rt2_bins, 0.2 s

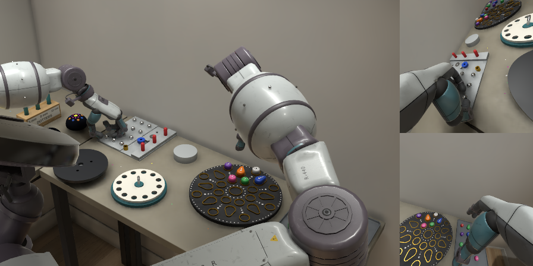R 791 27 279, 0 0 -100, 100 0 0, 119, tips 21 -14 152, 30 130 154, 6 130 155. L 638 623 9, -6 3 -100, -88 47 7, 13, tips 24 -34 133, 26 -81 135, 8 -54 93. Camera 20 -719 962, 51 67 -54, 80 -60 2

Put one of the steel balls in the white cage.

0 128 128 128 128 128 128 0 128 128 128 128 128 128 128 128 128 128 129 127 128 128 128 227 128 128 128 128 128 128 128 128 128
